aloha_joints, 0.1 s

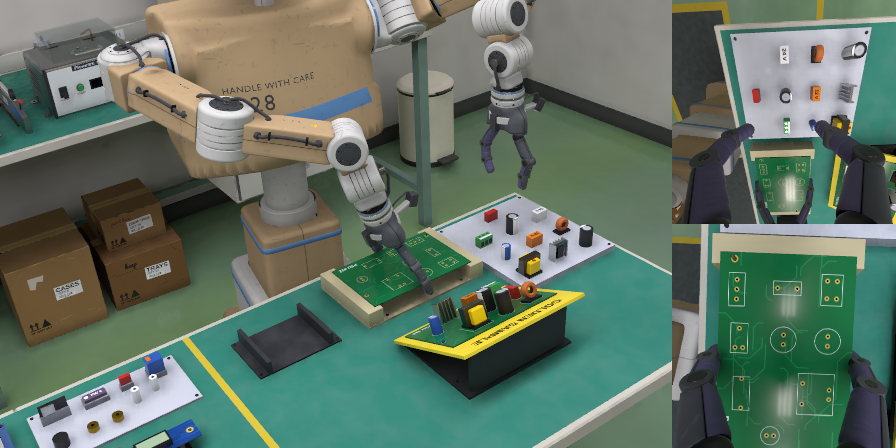R joints 85 -16 -102 58 -60 10 155, 368 104 27, -8 33 -94, 98 19 -2, 126, tips 0 -76 144, 0 76 144. L joints 132 50 -132 123 -69 16 -13, 332 348 147, 0 0 -100, 98 19 0, 71, tips 0 44 146, 0 -43 147. Torso joints 480. Base. Camera 1539 -429 898, -81 28 -51, 38 92 -8
[2.311, 0.865, -2.307, 2.143, -1.203, 0.282, -0.220, 0.56, 0.000, 0.044, 0.146, 0.000, -0.043, 0.147, 1.491, -0.279, -1.785, 1.008, -1.055, 0.171, 2.711, 1.00, 0.000, -0.076, 0.144, 0.000, 0.076, 0.144, 0.480, 0.000, 0.000, 0.000]

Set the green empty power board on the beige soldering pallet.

[2.307, 0.863, -2.309, 2.134, -1.201, 0.282, -0.245, 0.55, 0.000, 0.042, 0.146, 0.000, -0.041, 0.147, 1.491, -0.279, -1.784, 1.008, -1.056, 0.170, 2.713, 0.96, 0.000, -0.049, 0.151, 0.000, 0.039, 0.152, 0.480, 0.000, 0.000, 0.000]
